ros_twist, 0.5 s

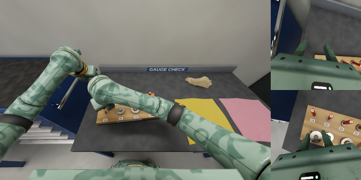R 395 141 939, 30 21 -93, 57 -82 0, 39. L 553 250 981, 49 -1 -87, -1 -100 0, 58. Base. Head 0 50. Camera 152 0 1346, 64 0 -77, 0 -100 0

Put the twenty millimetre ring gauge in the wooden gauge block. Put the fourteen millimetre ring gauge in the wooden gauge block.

right_twist: {linear: {x: 0.005, y: 0.080, z: -0.016}, angular: {x: 0.00, y: 0.00, z: 0.00}}
right_gripper: {position: 0.029}
left_twist: {linear: {x: 0.000, y: 0.000, z: 0.000}, angular: {x: 0.00, y: 0.00, z: 0.00}}
left_gripper: {position: 0.058}
cmd_vel: {linear: {x: 0.000, y: 0.000}, angular: {z: 0.000}}
head: {pan: 0.00, tilt: 0.00}
